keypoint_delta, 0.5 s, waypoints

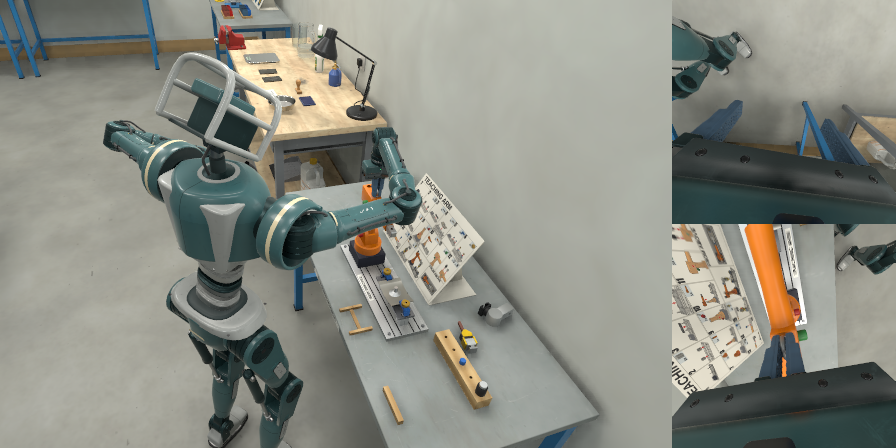R 179 870 1277, -1 100 0, -95 -1 -30, 7. L -379 1025 1370, 1 100 0, -16 0 99, 110. Base. Camera 1956, 3 62 78, 100 -5 0

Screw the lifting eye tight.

R500500501496500498504500504 L500500500 B500500500
